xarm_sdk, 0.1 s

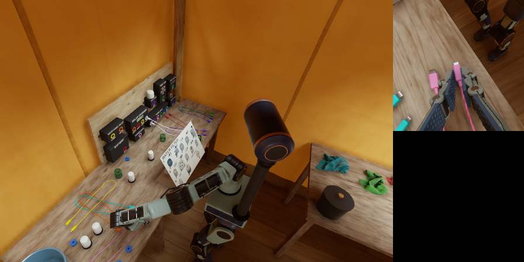R 388 286 43, -17 -52 -84, -95 30 0, 12. Base. Camera -4 734 1271, 25 -70 -67, -91 -41 9
arm.set_servo_cartesian([387.5, 285.6, 43.4, -180.0, -33.1, -107.7])
arm.set_gripper_position(72)
base.move(0.0, 0.0, 0.0)

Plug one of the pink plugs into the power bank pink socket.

arm.set_servo_cartesian([390.6, 292.5, 91.5, -180.0, -33.1, -105.7])
arm.set_gripper_position(0)
base.move(0.0, -0.1, 0.0)
